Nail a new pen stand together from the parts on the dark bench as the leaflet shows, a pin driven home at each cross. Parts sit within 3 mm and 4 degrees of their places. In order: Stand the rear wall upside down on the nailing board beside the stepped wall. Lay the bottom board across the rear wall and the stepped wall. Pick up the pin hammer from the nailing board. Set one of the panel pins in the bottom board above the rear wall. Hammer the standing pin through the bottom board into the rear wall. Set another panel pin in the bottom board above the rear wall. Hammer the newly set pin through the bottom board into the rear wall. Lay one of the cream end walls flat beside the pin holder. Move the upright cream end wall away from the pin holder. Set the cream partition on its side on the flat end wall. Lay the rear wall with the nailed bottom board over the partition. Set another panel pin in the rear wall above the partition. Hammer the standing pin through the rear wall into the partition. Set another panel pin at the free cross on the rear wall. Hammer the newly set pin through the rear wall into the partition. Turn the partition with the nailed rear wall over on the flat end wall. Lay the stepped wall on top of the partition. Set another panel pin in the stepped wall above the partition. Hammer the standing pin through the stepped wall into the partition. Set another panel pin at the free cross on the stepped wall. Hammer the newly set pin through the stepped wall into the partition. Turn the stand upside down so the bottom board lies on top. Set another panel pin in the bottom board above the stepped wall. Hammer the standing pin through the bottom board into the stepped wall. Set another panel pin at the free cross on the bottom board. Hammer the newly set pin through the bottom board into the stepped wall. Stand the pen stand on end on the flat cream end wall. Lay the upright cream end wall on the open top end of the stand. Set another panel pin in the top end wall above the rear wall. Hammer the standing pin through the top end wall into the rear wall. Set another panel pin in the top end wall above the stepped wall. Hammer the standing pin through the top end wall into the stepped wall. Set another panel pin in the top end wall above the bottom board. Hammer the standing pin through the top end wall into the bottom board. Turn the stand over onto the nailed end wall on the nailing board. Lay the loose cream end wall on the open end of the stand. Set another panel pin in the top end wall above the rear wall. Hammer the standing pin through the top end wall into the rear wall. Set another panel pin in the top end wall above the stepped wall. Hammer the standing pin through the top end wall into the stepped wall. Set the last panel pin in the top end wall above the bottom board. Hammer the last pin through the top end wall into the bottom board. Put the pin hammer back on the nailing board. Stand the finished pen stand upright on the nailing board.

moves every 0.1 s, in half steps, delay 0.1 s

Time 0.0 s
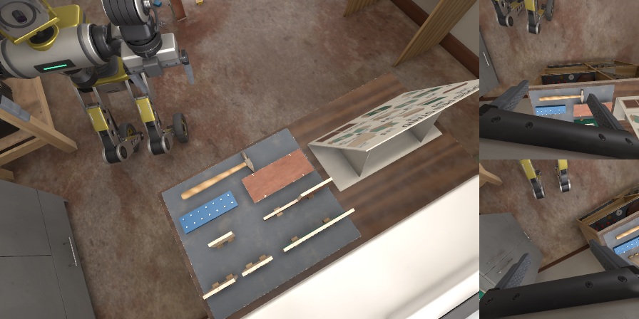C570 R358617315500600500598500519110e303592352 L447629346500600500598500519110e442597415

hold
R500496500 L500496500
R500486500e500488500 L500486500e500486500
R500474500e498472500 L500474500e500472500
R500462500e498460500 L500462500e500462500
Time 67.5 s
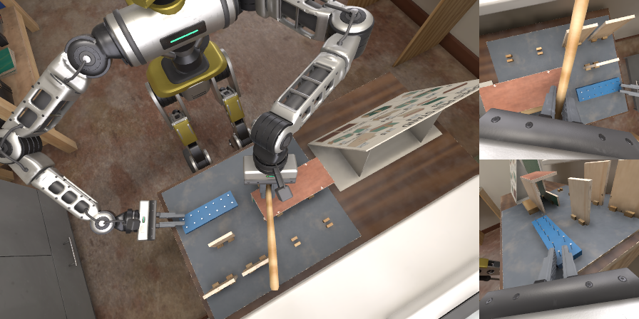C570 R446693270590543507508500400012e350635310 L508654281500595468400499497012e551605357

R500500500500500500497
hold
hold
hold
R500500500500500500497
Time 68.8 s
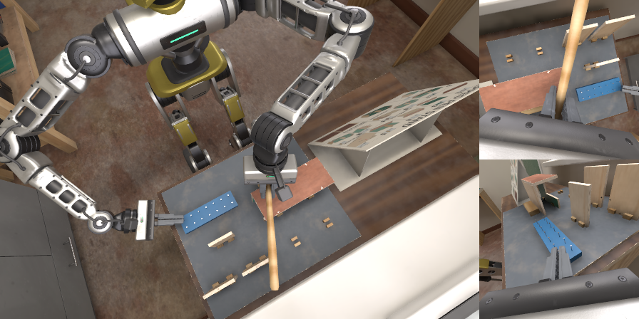C570 R445691270590542507508500400002e349634310 L508654281500595468400499497012e551605357

R495492507500500500500
R498500502
R498520500
R498536500
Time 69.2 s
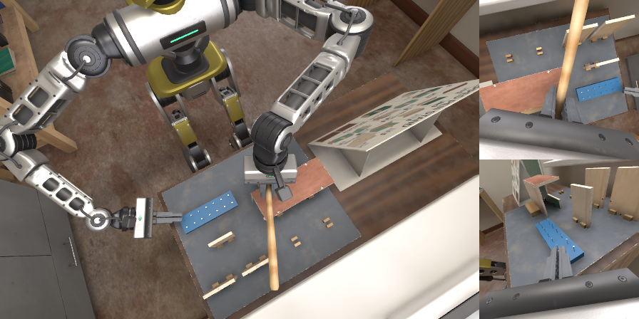C570 R445690271590542507508500400002e348633311 L508654281500595468400499497012e551605357

R498532502
R496524501 L500500498
R498512500501500504506
R496512501501500504506
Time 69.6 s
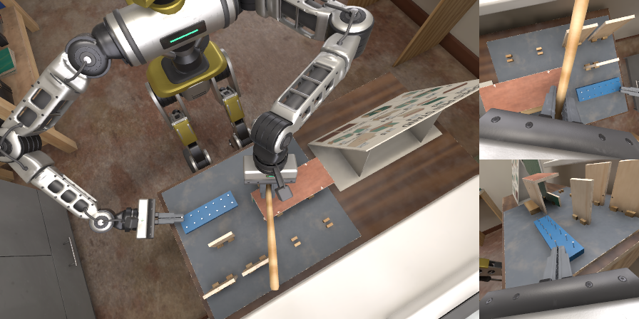C570 R445693272591541507508500400001e349636311 L508654281500595468400499497012e551605357

hold
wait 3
R498490500501502504490
R498464500501500504500
R500434500
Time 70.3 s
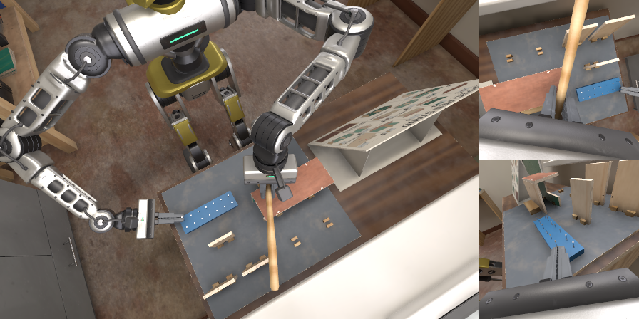C570 R445693272591542507508500400001e349635311 L508654281500595468400499497012e551605357

R500420502498494500500
R507406505498490500500
R520398508500488500500
R552420516500488500500
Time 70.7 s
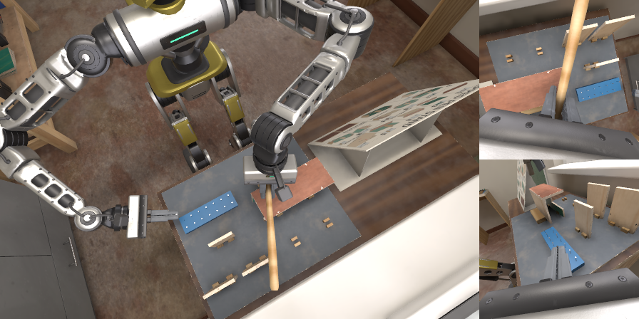C570 R445676272590542510512499401001e346627312 L508654281500595468400499497012e551605357

R584450522500488500500
R605478526502488500500
R610492529500490500500e567530448
R612500528500490500500e575526448
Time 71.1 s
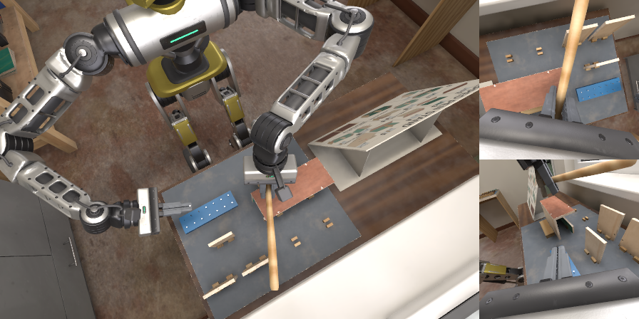C570 R461664276589542519521500402001e353630305 L508654281500595468400499497012e551605357

R612500528500490500500
R612502528500492500500
R608502529500492500500
R600508531500492500500
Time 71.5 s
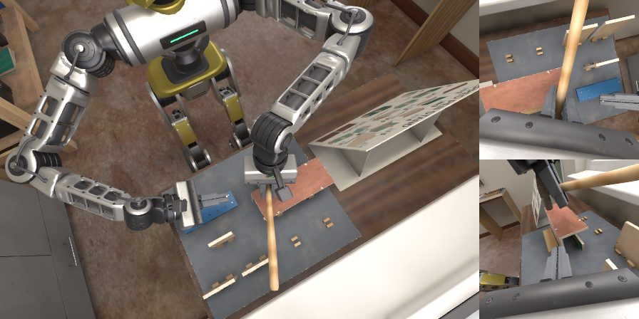C570 R485664282587542525528500404001e370635295 L508654281500595468400499497012e551604357

R590514531
R569516527
R545516521500500500500
R523510512
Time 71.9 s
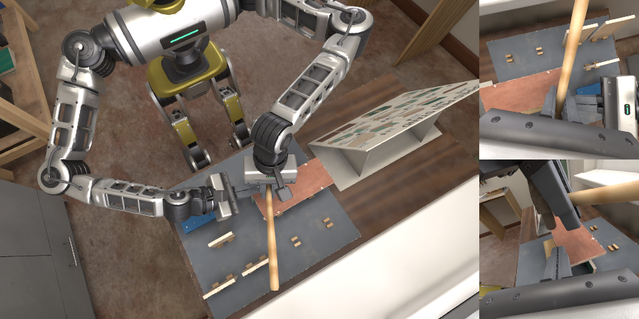C570 R504666289586542529531500405001e387639290 L509654281500595468400499497012e551604357

hold
hold
hold
hold
R500506500501498494500
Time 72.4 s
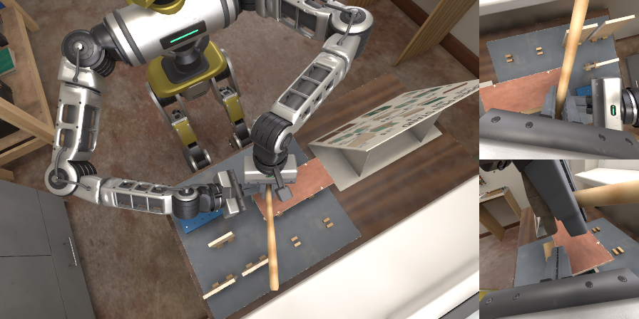C570 R507668290586542529531500405001e390639290 L508654281500595468400499497012e551605357

R500510500502498489500
R500514500502500491500
R502510500
hold
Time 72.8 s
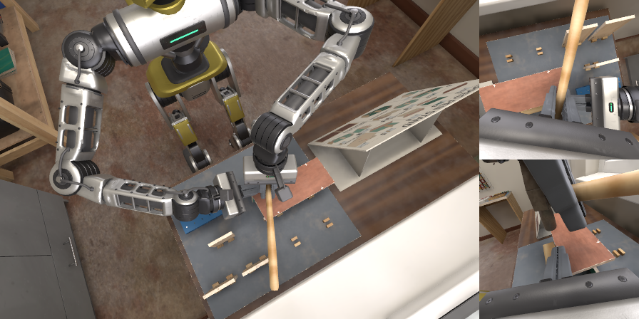C570 R507669290588537529532500405001e389643291 L508654281500595468400499497012e551605357

R500510502
hold
L500510500
L502566500
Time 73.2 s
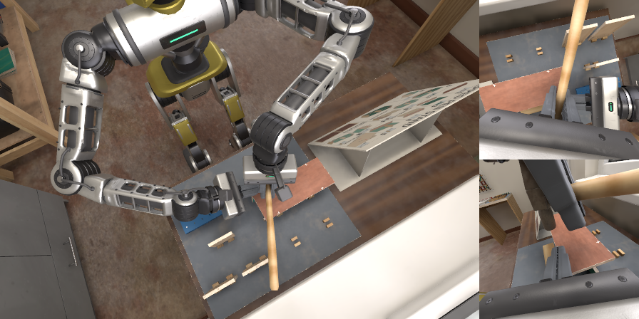C570 R507669290588536529532499405001e389644292 L508654281500595468400499497012e551605357

L504606499500502498500
L502526498
L498444498
L501494494e500488502
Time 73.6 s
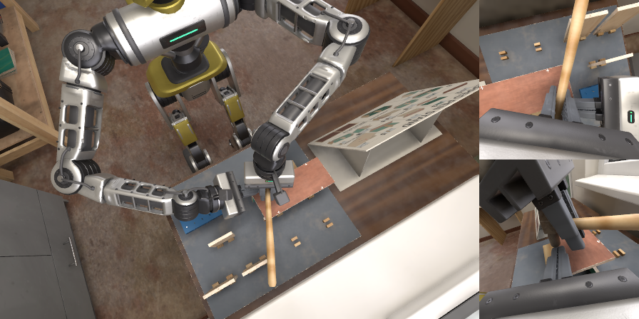C570 R507669290588536529532499405001e389644292 L508662281501595469400500498012e551609357

L502570502
L502524502
L498438500
L497442495
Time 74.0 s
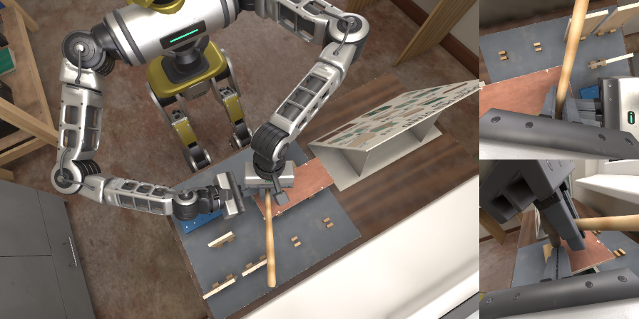C570 R507669290588536529532499405001e389644292 L509663281501595469400500498012e551609357

L498492500
L502536500
L502538500
L500528500
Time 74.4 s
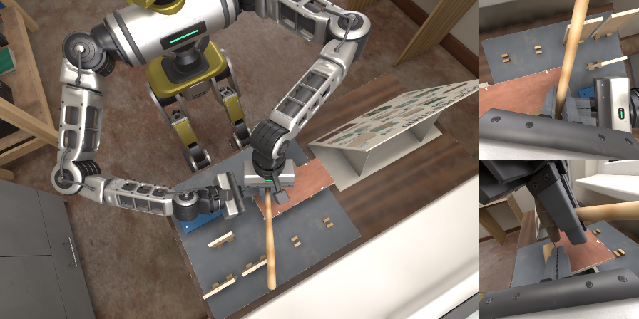C570 R507669290588536529532499405001e389644292 L508662281501595468400500498012e550607357

L500518500
L500508500
hold
L500506500
hold
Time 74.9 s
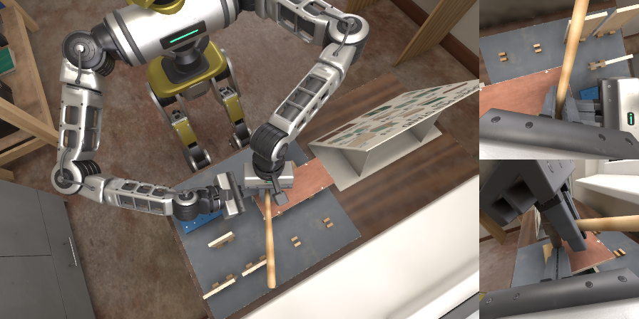C570 R507669290588537529532499405001e389644292 L508665281501595468400500498012e551609357

hold
L498482500
L498460500498498502500
L500446500496498503500
L500452500
L500470500498500500500
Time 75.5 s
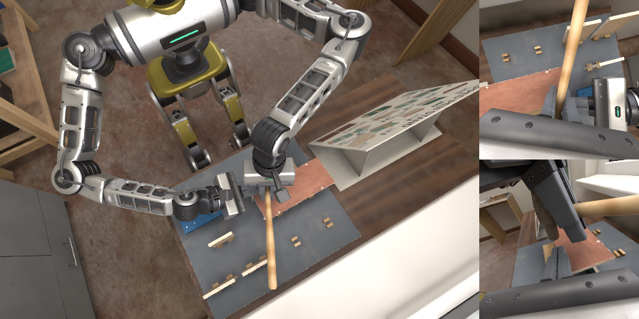C570 R507669290588536529532499405001e389644292 L508658281500594467400499497012e551606357

hold
hold
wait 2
R500500500500500500500
hold
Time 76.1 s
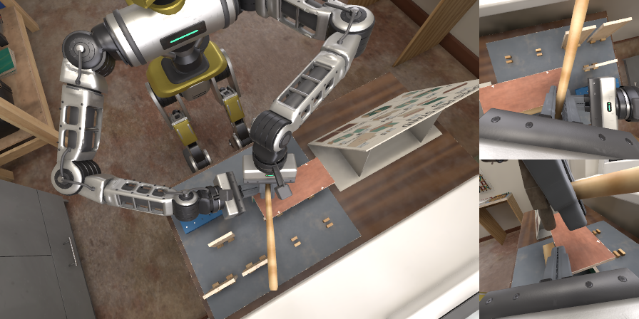C570 R507669290588537529532499405001e389644292 L508654281500594466400499497012e551604358

hold
hold
R500500500500500500512
hold
hold
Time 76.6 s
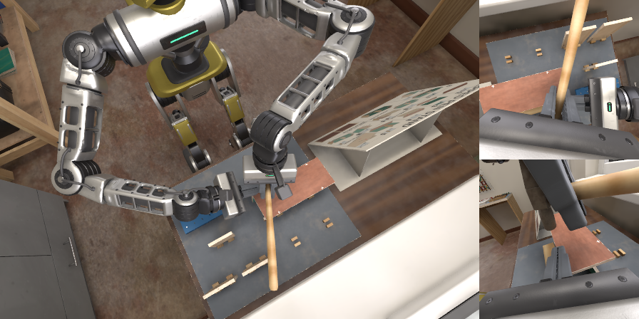C570 R507669290588536530532499405005e389644292 L508654281500594466400499497012e551604358

hold
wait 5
R500500500500500502500
R498498500
R489498496497500507500
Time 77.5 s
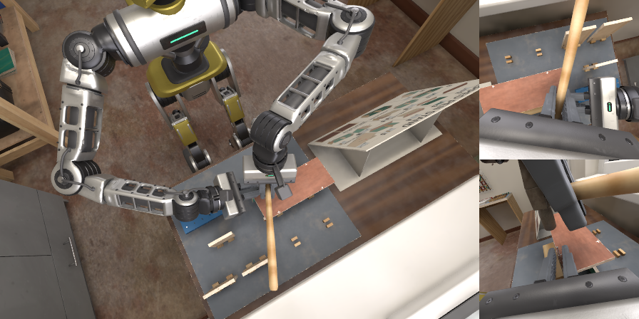C570 R507669290588537530532500405013e389644292 L508654281500594466400499497012e551604358

R478498490496500511500
R471498488498500509500
R473500485498500502487
R482506491
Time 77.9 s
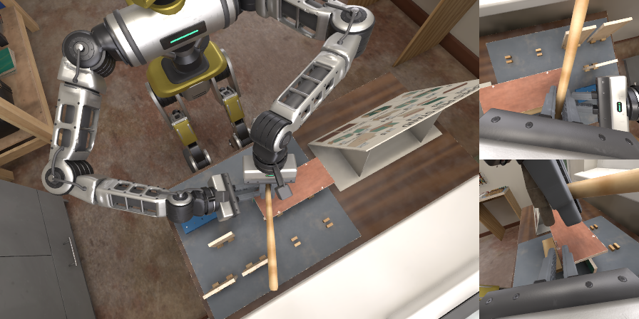C570 R503669288586542529532500405012e387640291 L508654281500594466400499497012e551604358

R493514497
R500518500
R500522500500500502500
R498524500
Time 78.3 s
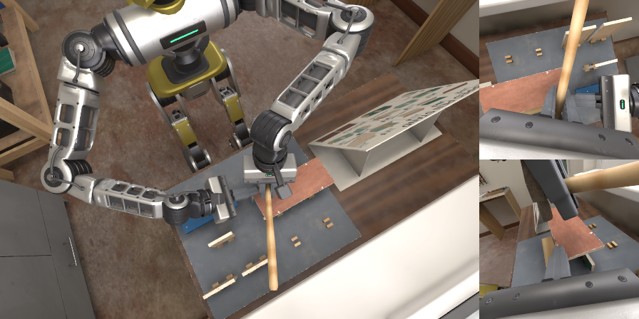C570 R501670287587541529532499405000e385642292 L508654281500594466400499497012e551604358

hold
hold
L497504496
L497508496
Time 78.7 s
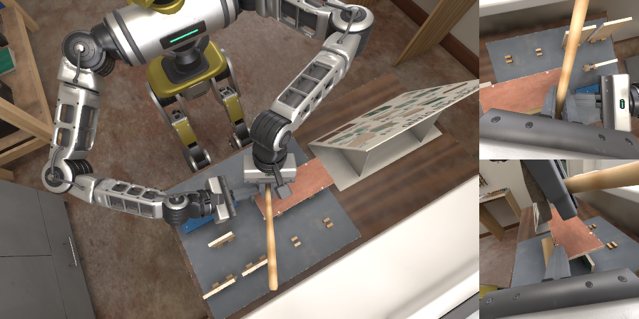C570 R501670287587540529532499405000e385642292 L508654281500594466400499497012e551604358

hold
L500512498
L504566499
L506606501
